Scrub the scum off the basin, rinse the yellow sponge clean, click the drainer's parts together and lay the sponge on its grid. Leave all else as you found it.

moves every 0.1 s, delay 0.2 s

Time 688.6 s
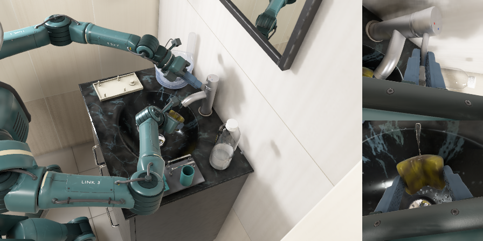C551 R518734439543571556579500439062e496677336 L535692446582554482537425445010e416667472

L504491503485489501500
L504491504485489501500
L504492504486490501500
L502494503491494500500
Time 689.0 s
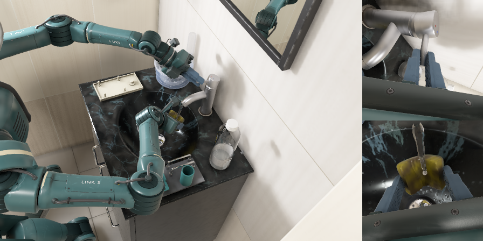C551 R518734439543571556579500438062e496677336 L536689446582554482548418470010e417666470

L501497502
hold
hold
hold
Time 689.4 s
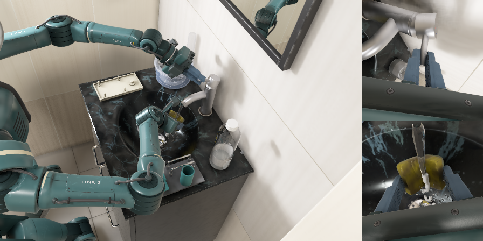C551 R518735439543571556579500438062e496677336 L537688446582554482552416483010e418666469

hold
R500500501
hold
hold
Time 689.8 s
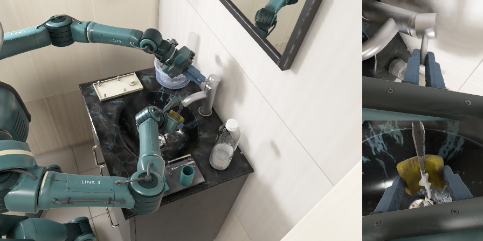C551 R518734439543571556579500438062e496677336 L537688446582554482552416483010e418666469

R500499500
hold
hold
R497500502
